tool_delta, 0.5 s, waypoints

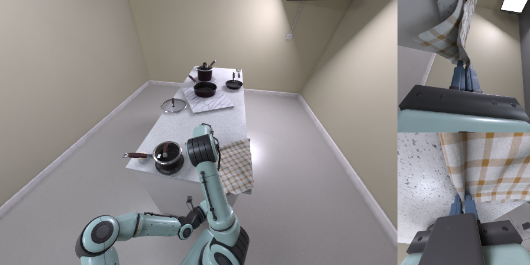R -4 706 500, -18 98 -12, 54 0 -84, 10. L 112 698 258, 79 10 60, 8 -99 6, 5. Camera 1623, 0 69 72, 100 0 0

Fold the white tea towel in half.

R500500500500500500495 L523532506510499500495
